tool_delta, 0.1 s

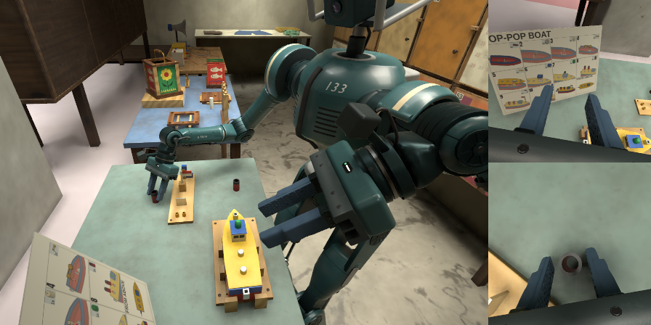R -297 611 728, -28 88 -39, -82 -1 57, 40. L 37 236 235, -83 56 0, 1 1 100, 40. Base. Camera 1441, 1 54 84, 100 -2 0

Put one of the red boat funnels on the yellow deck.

R500500500500500500460 L500500500 B500500500
